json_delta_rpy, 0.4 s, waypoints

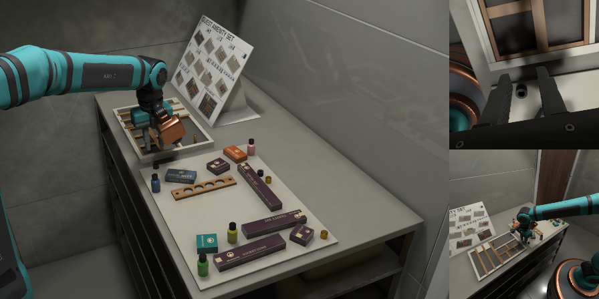R 456 400 63, 0 3 -100, 99 16 0, 30. Camera 311 -718 744, 26 81 -53, 95 -31 1

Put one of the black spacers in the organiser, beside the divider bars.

{"arm": {"position": {"x": -7.6, "y": -42.0, "z": -10.2}, "rotation": {"roll": -1.5, "pitch": 0.0, "yaw": 0.6}}}
